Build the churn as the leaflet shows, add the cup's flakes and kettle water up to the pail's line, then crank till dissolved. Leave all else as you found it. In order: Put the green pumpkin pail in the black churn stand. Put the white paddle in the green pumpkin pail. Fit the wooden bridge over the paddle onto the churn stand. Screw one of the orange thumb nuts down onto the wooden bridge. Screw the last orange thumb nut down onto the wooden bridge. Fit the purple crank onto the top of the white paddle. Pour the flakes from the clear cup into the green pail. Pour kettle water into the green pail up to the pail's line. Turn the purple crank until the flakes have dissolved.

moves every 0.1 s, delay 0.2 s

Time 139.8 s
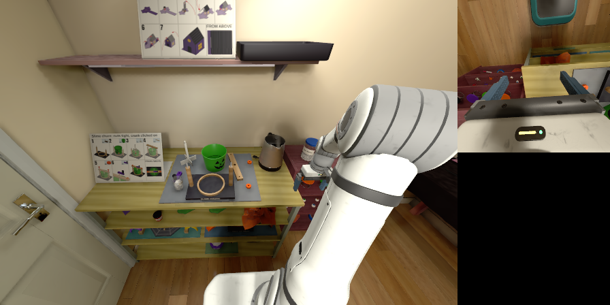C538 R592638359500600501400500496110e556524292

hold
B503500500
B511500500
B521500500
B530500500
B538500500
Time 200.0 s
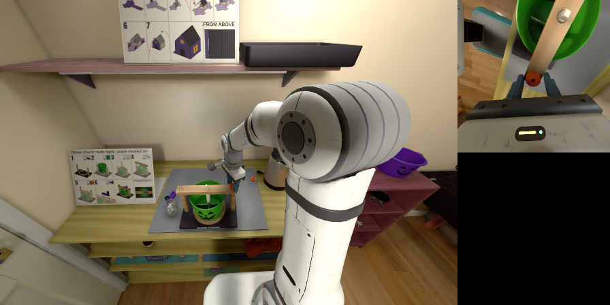C538 R507633358500600500428500569041e531521285

R500501500500447500500
R500500499500447501500
R500499500500447500500
R500500500500447500500
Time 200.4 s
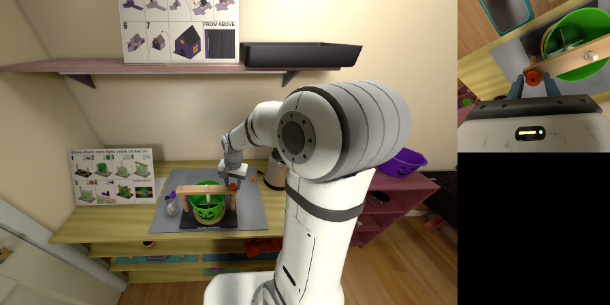C538 R507633358500600500401500511041e531521285

R500500500500447500500
R500500500499451500500
R500499500500468500500
R500500500
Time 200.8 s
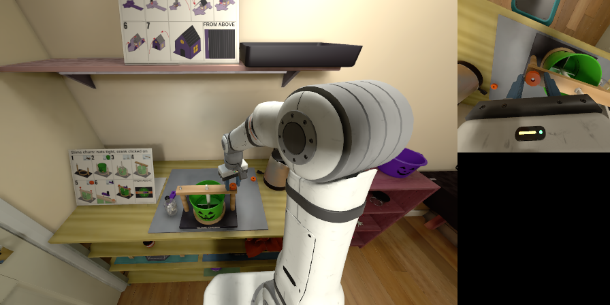C538 R507633358500600500420500440041e531521285

R500500500500498500500
R500500500500500500478
hold
hold
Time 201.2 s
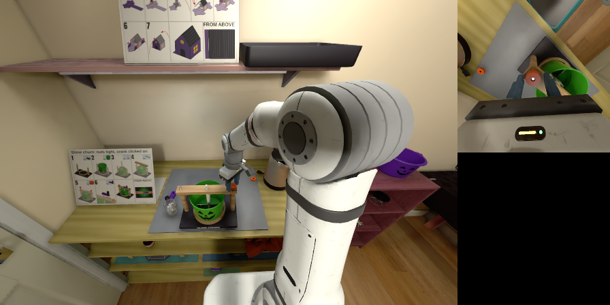C538 R507633358500600500433500426041e531521285

hold
hold
hold
R500500500
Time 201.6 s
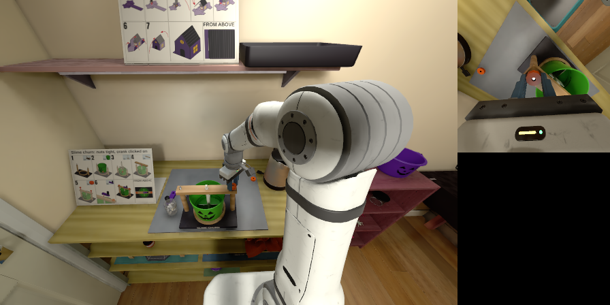C538 R507633358500600500433500426028e531521285

R500504500
R500507500500504500500
R500508500500521500500
R500508500500540500500
R500509500500550500500
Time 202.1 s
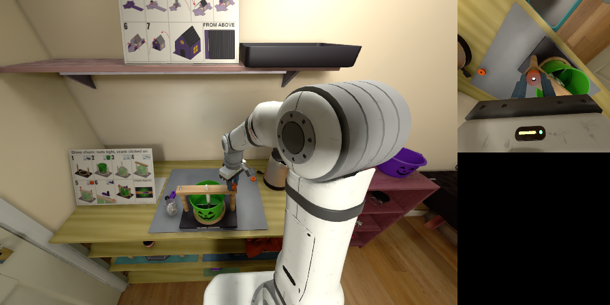C538 R507633358500600500425500434028e531521286

R499509500500553500500
R499509500500553500500
R499509500500553500500
R499509500500553500500
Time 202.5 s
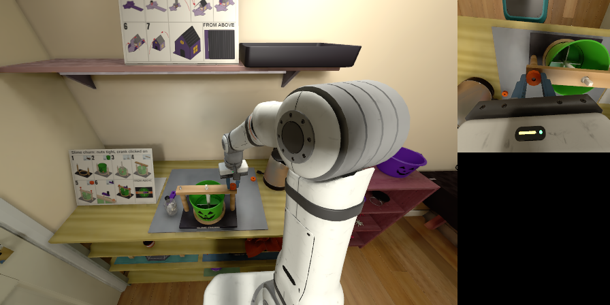C538 R507633358500600500400500500028e531521286

R499509500500554500500
R498509500500554500500
R498509500500553499500
R498509500500553499500
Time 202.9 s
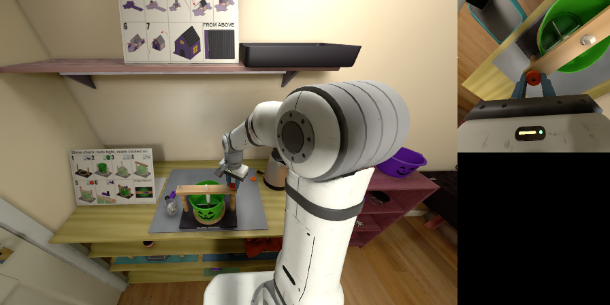C538 R507633358500600500433500574028e531521286

R498510500500551500500
R498510500500534500500
R498510500500516500500
hold
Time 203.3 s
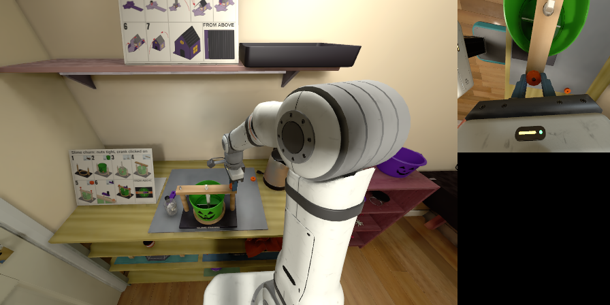C537 R507633358500600500478500598028e531521286

hold
R498509500500521500500
R498509500500536500500
R498509501500531500500
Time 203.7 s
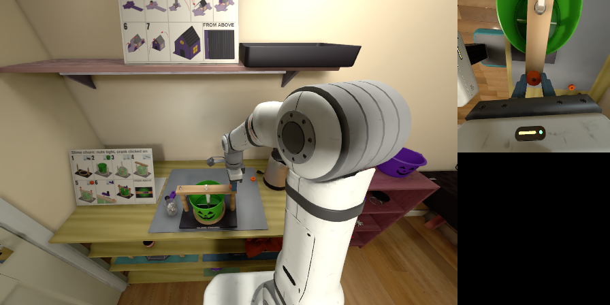C538 R507633358500600501488499599028e531521285

R498509501499516500500
hold
hold
R498505501499502501500
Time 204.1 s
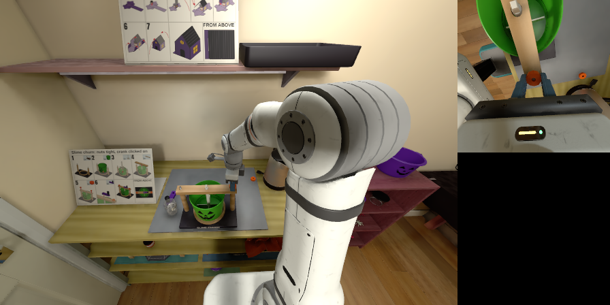C537 R507633358501600500512500599029e531521286

R498501501500500501515
R498500501
hold
hold
hold
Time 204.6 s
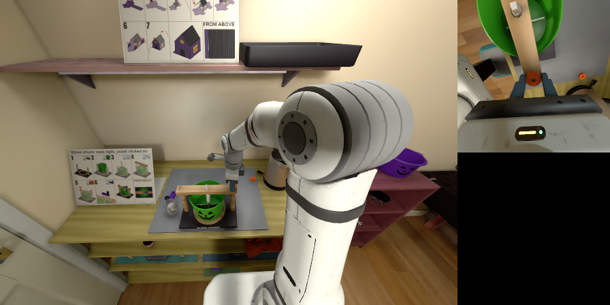C538 R507633358500600501511499599042e531521285

hold
R500495499
R501488500500499500508
R502481502500497500500
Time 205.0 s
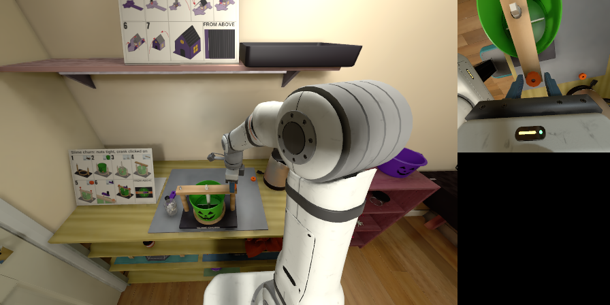C538 R507633358500600500512500599044e532521284

R504480506499493500500
R511493518499482500500
R520510531500469500500
R525524540500460500500
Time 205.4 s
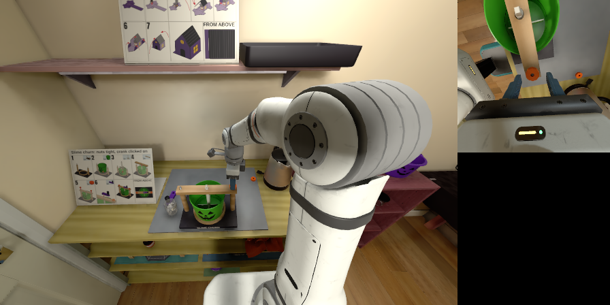C538 R508626360500600500504500600052e532521284

R527528543500457500500
R527529543500455500500
R528529543500455500500
R528529544500455500500
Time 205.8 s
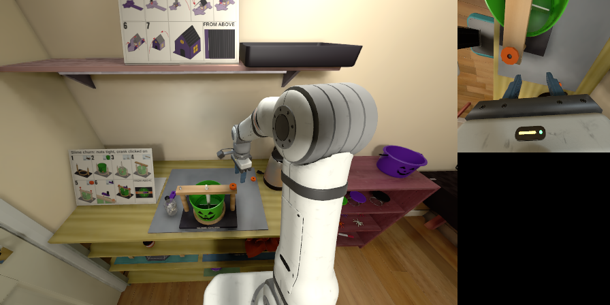C538 R518635376500600500451500587052e533526301

R528529544501455500500
R528529543501455500500
R527529542500456500500
R525529540500459500500
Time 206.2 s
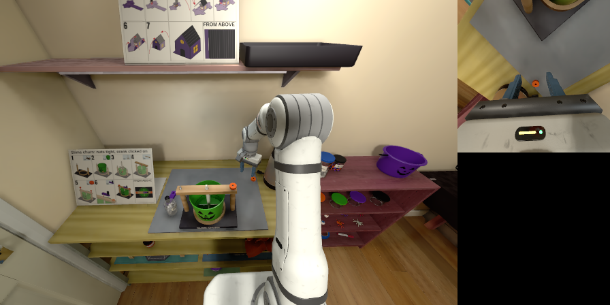C538 R530647394500600500408500540052e536536319

R522529535501464500500
R514529522501476500500
R506529509501489500500
R501523502
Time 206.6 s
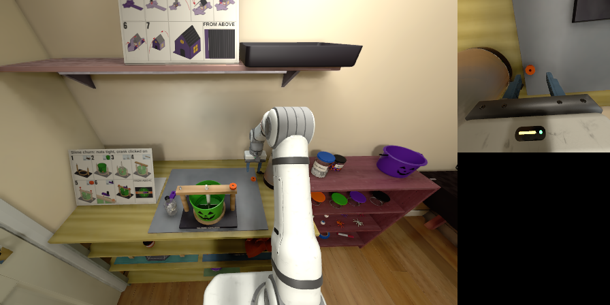C538 R539659409500600500401499487052e540548333

R500516500
hold
R499502499
hold
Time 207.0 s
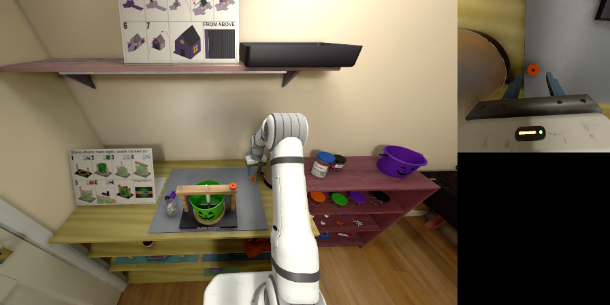C538 R540668410500600500402500482052e540552337

R500500500
hold
hold
hold
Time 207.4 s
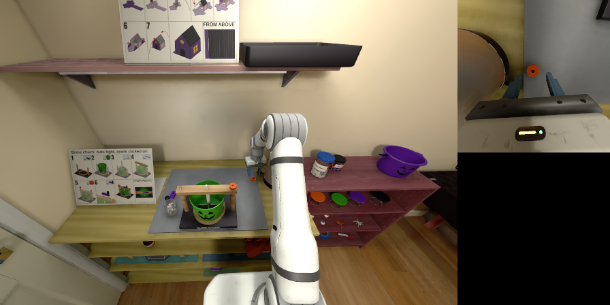C538 R540668410500600500402500482052e540552337

R501506499
R502514498
R502520498
R501521500
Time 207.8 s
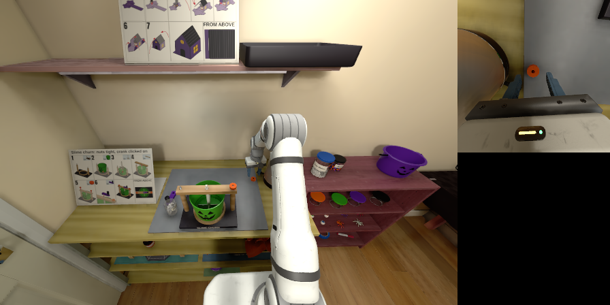C538 R541671410500600500402500482052e540553338

R500518500
R499512500
R499506499
hold
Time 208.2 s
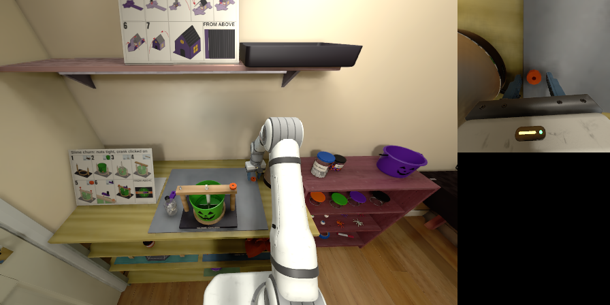C538 R541678410500600500402500482052e540557340

hold
R501499500500500500474
hold
hold
hold
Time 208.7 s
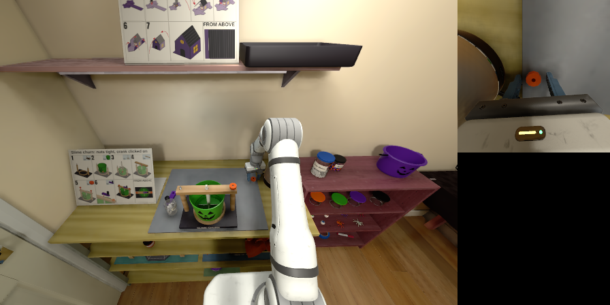C538 R541679410500600500402500482052e540557341

hold
hold
hold
hold
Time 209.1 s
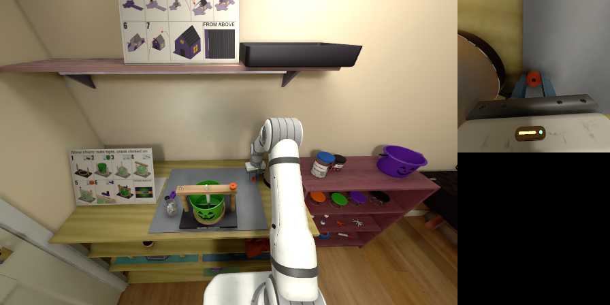C538 R541679410500600500402500482029e540557341

R500492500
R499481500
R499465499500498500500
R496455497500496500500
R489454492500487500500
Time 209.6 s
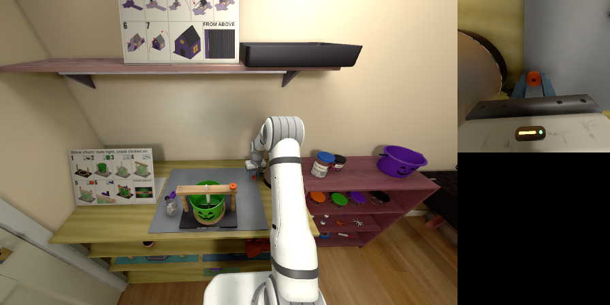C538 R540672410500600500402500481029e540553338

R479461487499477500500
R470471481499467500500
R463478478499460500500
R461481475500456500500
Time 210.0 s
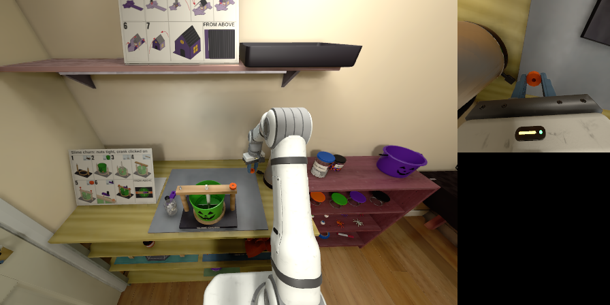C538 R533655405500600500412500453029e536543328

R460481475500455500500
R461481475500455500500
R461481475499455500500
R461481475499455500500
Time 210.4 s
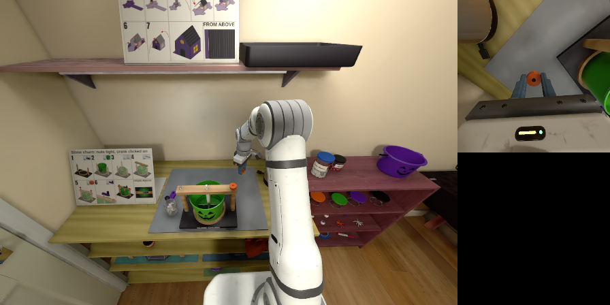C538 R516647395500600500457501410029e530536318

R460481475499456501500
R460481476500456501500
R461481476500455500500
R461481475499455500500
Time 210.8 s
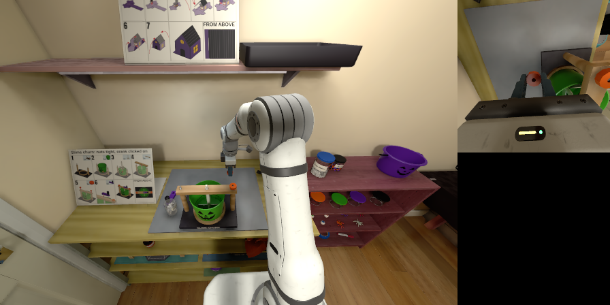C538 R500639385500600500519500402029e524531309

R460482475499456500500
R460484475499456501500
R460484476500455501500
R460485475500455501500
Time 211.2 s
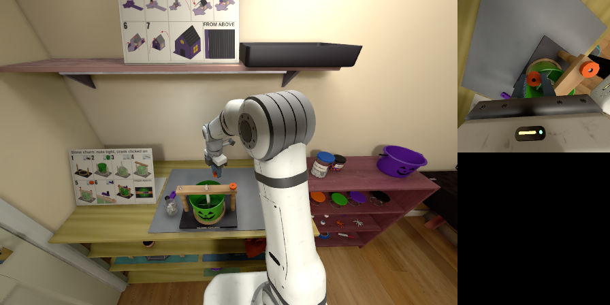C538 R484632374501600500573500432029e520528301

R459486475499456500500
R459487475499456500500
R459489475499456500500
R461490476500458501500
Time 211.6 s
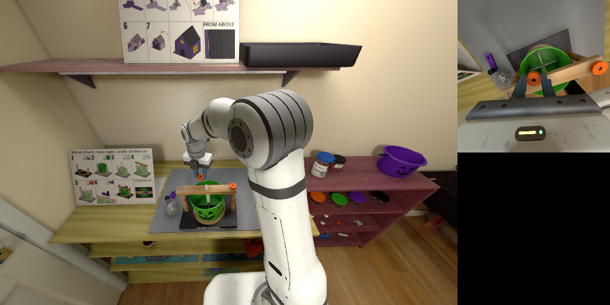C538 R467626364501600500599499489029e515527295

R465491478500462501500
R474494484499472501500
R484496490499482500500
R492498496500492500500
